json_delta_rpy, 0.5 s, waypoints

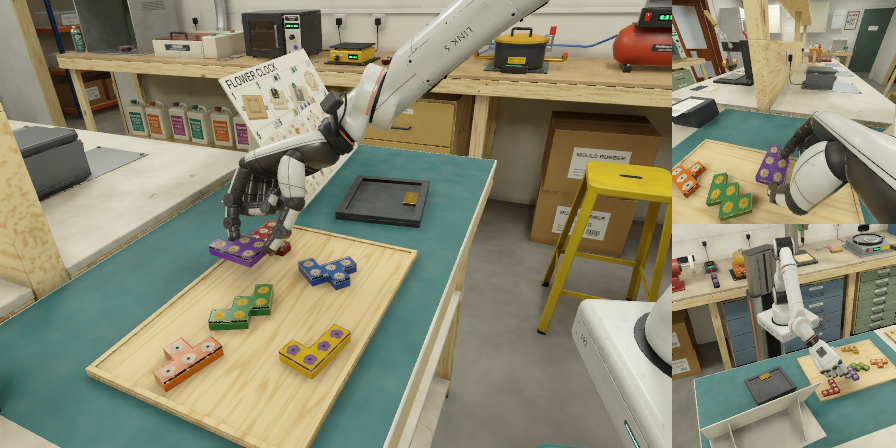R 686 -113 71, 24 51 -82, 93 -36 5, 28, tips 21 32 176, 22 101 178, 9 62 93, -14 58 83, -30 58 75. Camera 468 472 424, 13 -87 -48, -99 -13 -3

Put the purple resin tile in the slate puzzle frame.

{"arm": {"position": {"x": -48.1, "y": -81.2, "z": 21.0}, "rotation": {"roll": 0.2, "pitch": 1.0, "yaw": -20.8}, "grip": 0.10, "thumb": {"thumb_x": 2.0, "thumb_y": 19.2, "thumb_z": -4.1}, "index": {"index_x": 2.2, "index_y": -19.4, "index_z": -4.1}, "middle": {"middle_x": 0.0, "middle_y": 2.0, "middle_z": -3.3}, "ring": {"ring_x": -0.4, "ring_y": 2.2, "ring_z": -3.0}, "little": {"little_x": 0.1, "little_y": 0.8, "little_z": -2.0}}}
